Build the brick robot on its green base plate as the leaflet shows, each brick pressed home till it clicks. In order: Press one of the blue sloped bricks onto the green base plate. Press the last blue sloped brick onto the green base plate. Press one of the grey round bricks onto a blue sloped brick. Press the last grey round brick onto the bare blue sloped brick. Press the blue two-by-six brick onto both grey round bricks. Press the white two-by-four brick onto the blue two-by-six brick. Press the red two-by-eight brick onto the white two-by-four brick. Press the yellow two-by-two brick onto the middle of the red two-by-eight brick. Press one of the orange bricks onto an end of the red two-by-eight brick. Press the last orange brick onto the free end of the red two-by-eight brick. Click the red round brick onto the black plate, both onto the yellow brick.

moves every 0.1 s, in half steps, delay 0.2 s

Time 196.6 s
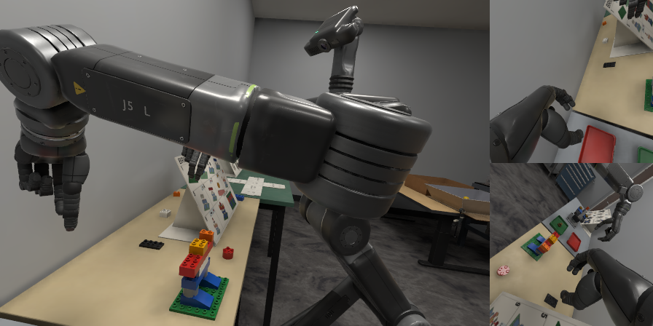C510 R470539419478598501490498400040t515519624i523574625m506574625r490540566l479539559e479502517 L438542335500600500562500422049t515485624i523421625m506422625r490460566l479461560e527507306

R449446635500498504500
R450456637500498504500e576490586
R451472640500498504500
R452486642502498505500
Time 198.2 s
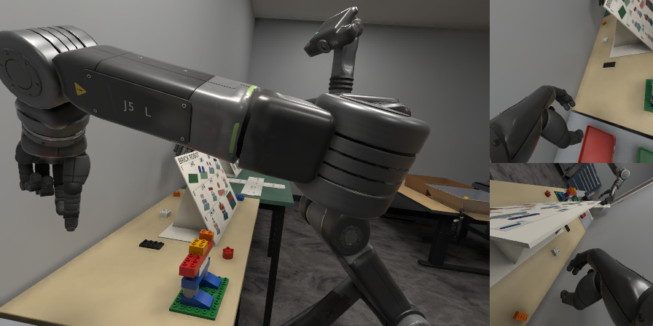C510 R434558522467594496506498400040t515519624i523574625m506574625r490540566l479540559e521505560 L438542335500600500562500422049t515485624i523421625m506422625r490460566l479461560e526507306

R479598552
R483576536503500503500
R489558523
R492546516
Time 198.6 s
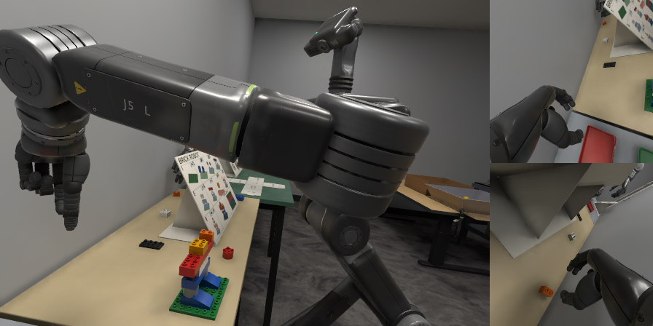C510 R429579535466594496508498400040t515519624i523574625m506574625r490540566l479540559e514513556 L438542335500600500562500422049t515485624i523421625m506422625r490460566l479461560e526507306

R494534510
R496524509
hold
hold
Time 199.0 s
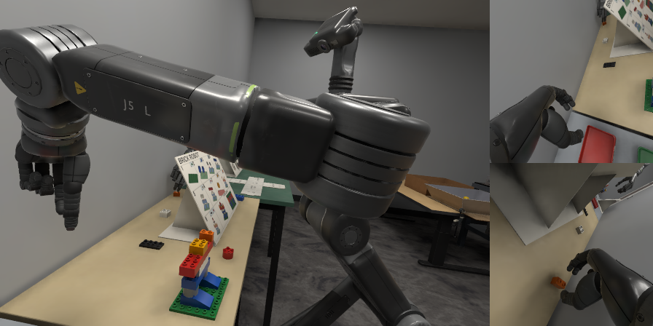C510 R427589538465594497508499400040t515519624i523574625m506574625r490540566l479540559e510519552 L438542335500600500562500422049t515485624i523421625m506422625r490460566l479461560e526507306

hold
R501498498
hold
hold
R500506500t500505500i500495500m500495500
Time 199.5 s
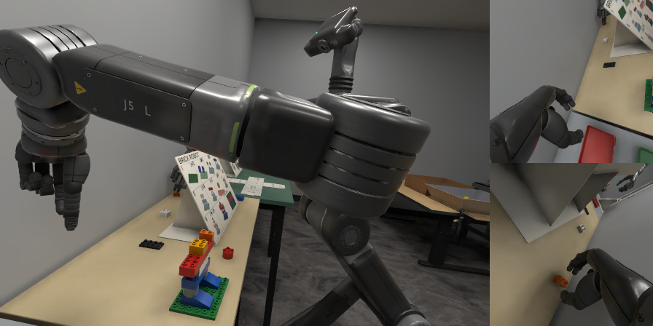C510 R426590538465594497508500400040t515519624i523574625m506574625r490540566l479540559e509520551 L438542335500600500562500422049t515485624i523421625m506422625r490460566l479461560e526507306

R498516499501502503500
R498526499i500495500m500495500
R500526500t500504500i500495500m500495500
R500516500i500495500m500495500
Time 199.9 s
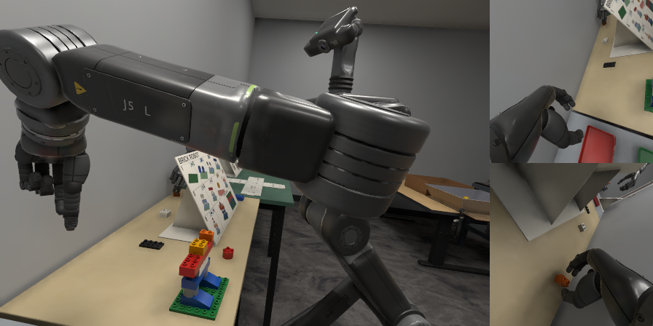C510 R426592538464593498507500400032t515523624i523570625m506570625r490540566l479540559e509521550 L438542335500600500562500422049t515485624i523421625m506422625r490460566l479461560e526507306

Rt500503500i500495500m500495500
Rt500504500i500495500m500495500
R503498499t500504500i500495500m500495500
Rt500504500i500495500m500495500
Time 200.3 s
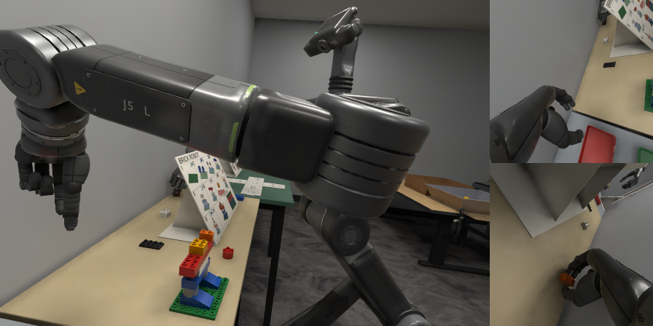C510 R426596539464593498507500400022t515527624i523564625m506564625r490540566l479540559e508523549 L438542335500600500562500422049t515485624i523421625m506422625r490460566l479461560e526507306

Rt500504500i500495500m500495500
Rt500504500i500495500m500495500
Rt500503499i500498499m500498499
Rt501512496i499495498m499495497r500500498l500500499
